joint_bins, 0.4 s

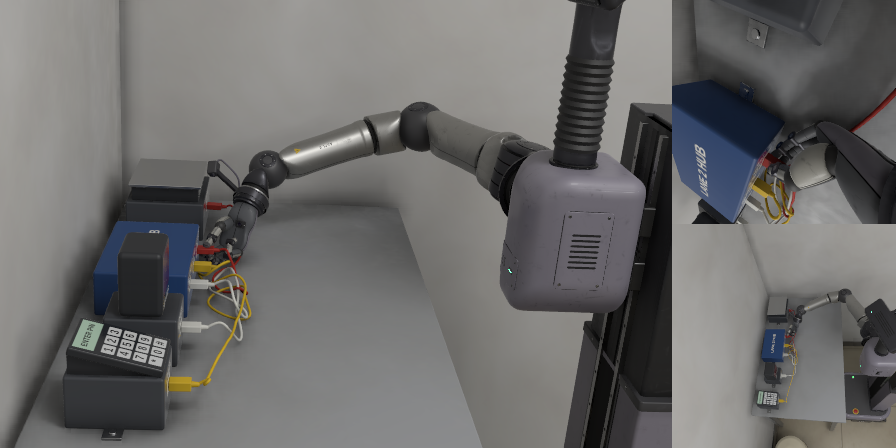R joints 100 67 64 84 147 44 -77, 580 -220 38, 48 88 -3, 3 -5 -100, 3, tips 12 29 104, 19 46 105, 5 45 105, -9 36 47. Torso joints 698. Base. Camera 495 1254 649, -8 -93 -35, -100 6 6

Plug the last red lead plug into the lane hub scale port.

129 131 127 132 126 127 129 0 126 125 133 128 131 130 128 131 131 128 128 127 128 128 128 128
